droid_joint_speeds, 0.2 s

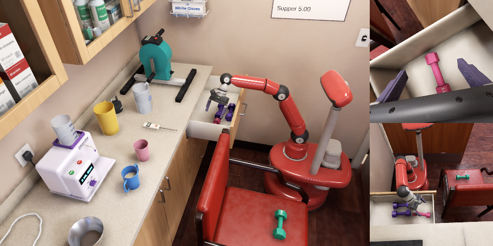R joints -1 22 11 59 22 81 -60, 613 182 833, 22 48 -85, 94 -34 6, 100. Torso joints 152. Camera 291 1526 1969, 27 -70 -66, -95 -31 -7

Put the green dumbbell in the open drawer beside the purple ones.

[-0.28, -0.32, -0.06, -0.07, -0.22, -0.19, 0.68, 0.09, 0.000]
